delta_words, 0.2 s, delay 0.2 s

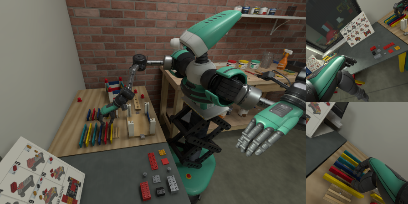R -250 546 646, -13 99 -3, -97 -13 -21, 17, tips 15 31 125, 24 62 126, 6 63 126, -10 40 66, -22 40 59. L 323 318 314, 1 100 -1, 92 0 39, 96, tips 15 12 123, 21 -106 124, 4 -106 125, -13 -107 122, -28 -104 102. Base. Camera 1385, 2 52 86, 100 -3 0

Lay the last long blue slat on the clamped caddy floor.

R left 39 down 20 near 15 tipleft 1t500499500i500500500m500500500r500500500l500500500 L right 0
